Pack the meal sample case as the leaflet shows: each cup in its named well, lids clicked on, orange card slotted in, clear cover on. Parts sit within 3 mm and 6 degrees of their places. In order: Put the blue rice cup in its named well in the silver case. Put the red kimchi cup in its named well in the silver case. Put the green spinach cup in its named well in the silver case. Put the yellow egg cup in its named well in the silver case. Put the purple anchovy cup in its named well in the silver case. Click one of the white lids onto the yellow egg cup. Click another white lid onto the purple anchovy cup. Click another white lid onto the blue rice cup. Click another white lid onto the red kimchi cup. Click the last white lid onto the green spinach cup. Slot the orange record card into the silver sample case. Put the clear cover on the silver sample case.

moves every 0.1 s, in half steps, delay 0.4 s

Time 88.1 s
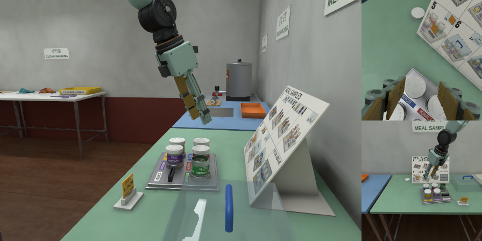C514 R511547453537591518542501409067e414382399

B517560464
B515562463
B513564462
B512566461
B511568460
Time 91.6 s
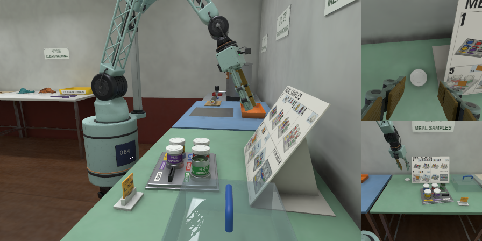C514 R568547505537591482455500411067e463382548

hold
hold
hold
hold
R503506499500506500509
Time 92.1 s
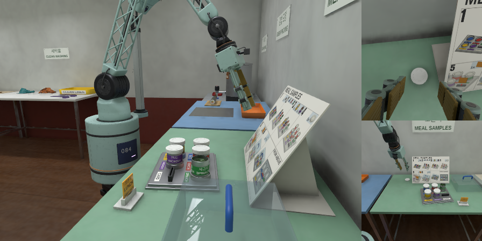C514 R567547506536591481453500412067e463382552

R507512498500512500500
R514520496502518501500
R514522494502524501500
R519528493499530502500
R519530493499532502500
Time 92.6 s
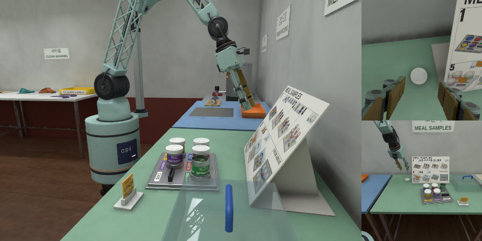C514 R567547506536591480452500412067e464382552

R521532492499534502500
R521534492502536501500
R521536494502536501500
R521534492500536500500
R521534494499538502500
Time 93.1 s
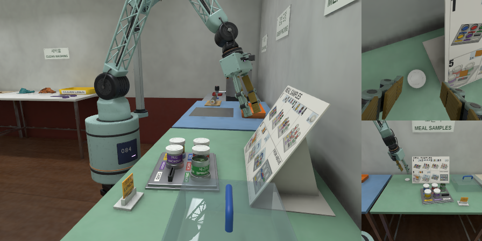C514 R572554505529592474432501427076e474386552

R521536492499538502500
R521538492500534500500
R519538493500530500500
R514538496500522500500
R509530499500512500500
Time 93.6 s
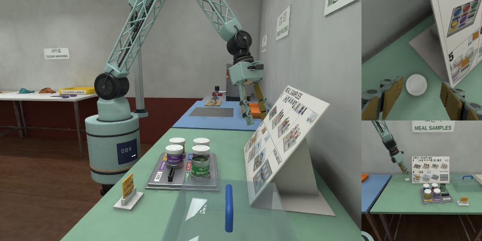C514 R577562503519593468412501452076e490395551

R503518499
R501506498
hold
hold
R500510500500502500500
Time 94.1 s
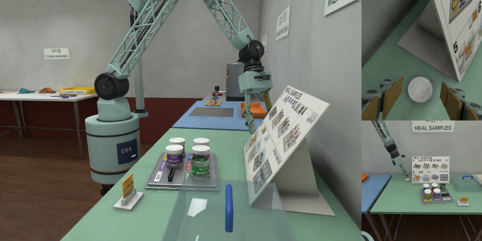C514 R582573501507593465402500479076e502404550

R500522500
R500538500
R498546499
R500538500
R500524500
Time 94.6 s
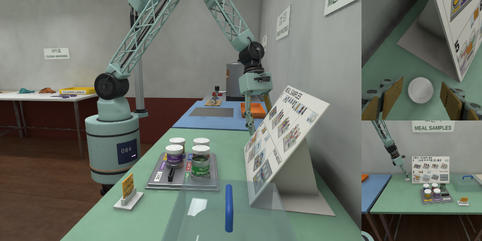C514 R582575501507593465402500479076e503405550

hold
R500504500
hold
R500500500500500500460
R500498500500500500460
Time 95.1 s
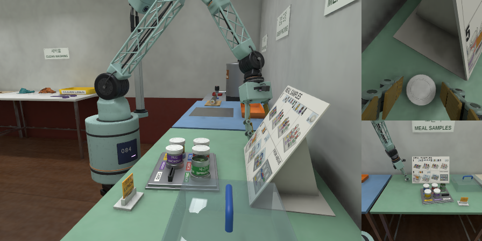C514 R582584501507593465402499480076e509410548

R500498500500500500460
R500500500500500500460
R500500500500500500490
R500500500500500500490
R500500500500500500490
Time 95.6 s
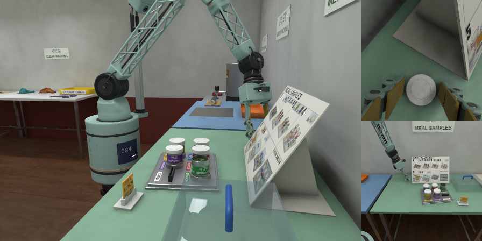C514 R582585501507593465402500480063e509410548

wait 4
R500488500
R500472500
R497446501
R494432500
R475430498500498500500
R454442498500496500500
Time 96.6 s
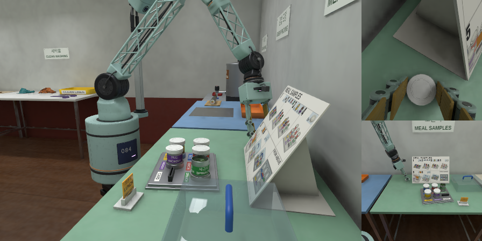C514 R582584501507593465402500480057e508410549

R429458498500494500500
R412470499501492503500
R404476498501492503500
R402478498501492504500
R404482490501494504500
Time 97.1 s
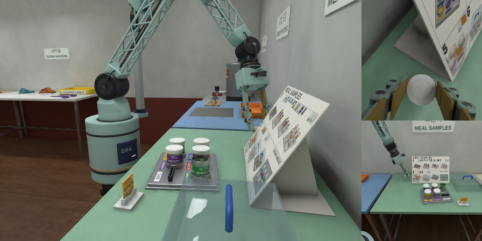C514 R578569501508593465402501478057e495399551

R409484481501494504500
R425488459501492504500
R440492439501492504500
R451498419501494504500
R456500408499494502500
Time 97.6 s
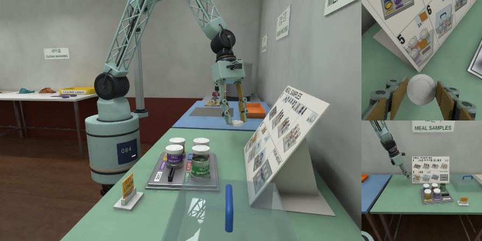C514 R551561500513593465405502469057e475387552

R461498405497492501500
R461496405496492501500
R461496405496492501500
R460498403496492501500
R460498403496494501500
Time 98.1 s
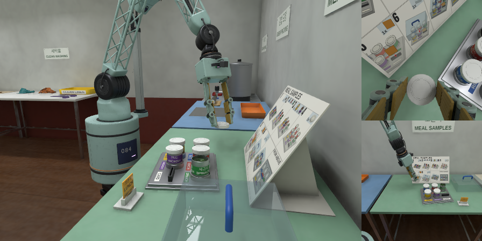C514 R536559485514594468407501462057e463383543

R460496403497494501500
R462494404497492501500
R460496403497492501500
R460498403496492501500
R459498405496492501500
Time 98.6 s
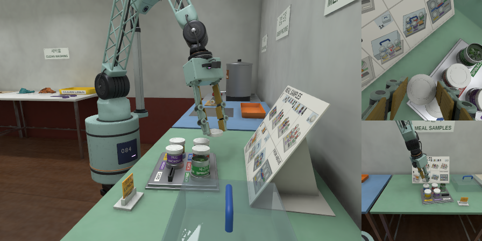C514 R524559456517594469411501454057e457385529

R464504417496494501500
R470512431496496501500
R481516456496498501500
R490514478
R496510492497500501500
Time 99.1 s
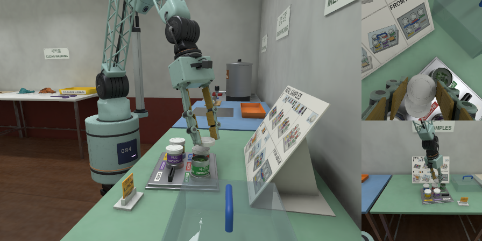C514 R515558433519594471415501447057e451388515

hold
hold
hold
R502506501
R502514501
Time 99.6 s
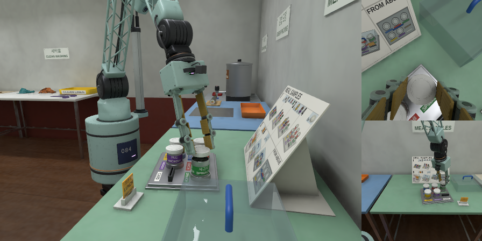C514 R509562420520593470417500444057e450391507

R500520500
R499522502
R500522500
R500520500
R500518500
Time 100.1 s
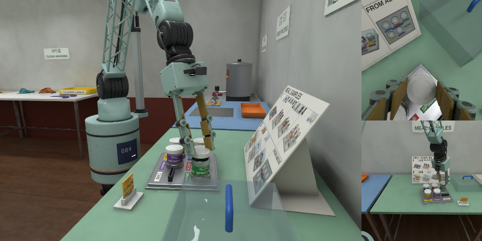C514 R509563420520593470417500444057e451392506

R500514500
R500514500
hold
hold
R500508500501500503510
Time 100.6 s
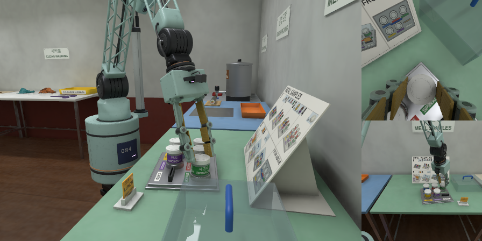C514 R509567420520593470417500444057e453394504

R500502500499500502509
R500500500
hold
hold
R500498500
R500488500
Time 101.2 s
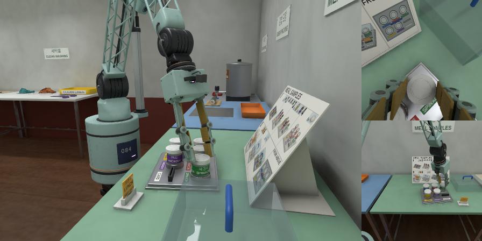C514 R509568420520593470417499444061e453394504

R496478499500502500500
R482470492502508501500
R468470483502516501460
R452478474500524500460
R438490470500532500460
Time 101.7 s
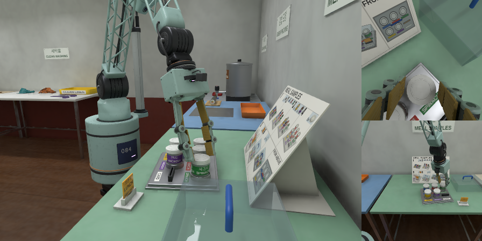C514 R509566420519593469417499445067e453393505

R433498466500536500500
R429498465499536502467
R429500465499536502500
R430500463499536502500
R430498463499536504500
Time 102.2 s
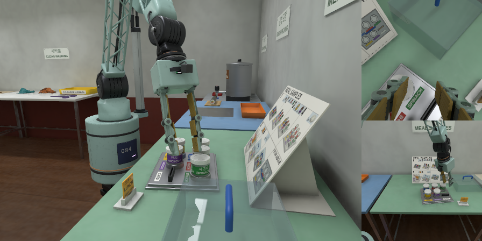C514 R499560415515593467408500460055e447390507

R429498465501536504500
R429500465499536504500
R431500465499536504500
R440506470499532504500
R451512476499526504500
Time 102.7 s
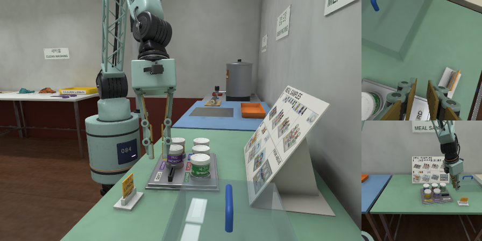C514 R478560404503594465400501496022e442391503

R469516484499516504500
R486514491499508502500
R495508496
R498502499
hold
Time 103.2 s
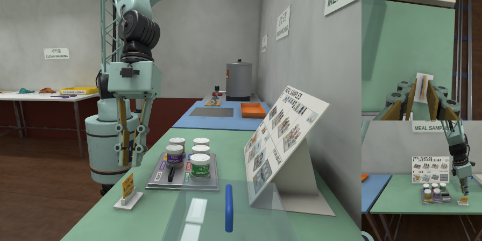C514 R462562396493594467403501524022e438393497

hold
R500510500
R500524500
R498542499
R498552499
